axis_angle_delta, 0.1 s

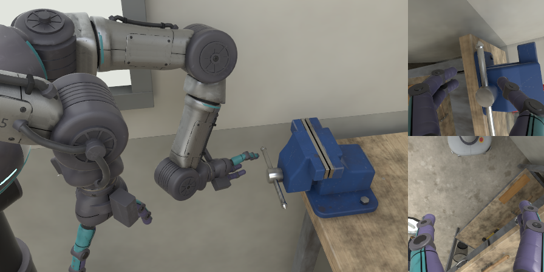R 273 39 1169, 0 0 -100, 0 100 0, 83, tips 0 -50 96, 8 49 97, -8 49 97. L 218 431 936, 30 89 -34, 49 16 86, 41, tips 0 28 95, 8 -25 96, -8 -23 97. Camera 520 -138 1584, -43 60 -67, 81 59 1

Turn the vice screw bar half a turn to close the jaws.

right position: 0.0 0.0 0.0
left position: -1.0 -2.9 0.8; rotation: -0.94 0.35 0.00 5.4; gripper: 5.8; thumb: 0.0 0.9 0.1; index: 0.0 -1.1 0.0; middle: 0.0 -1.3 0.0
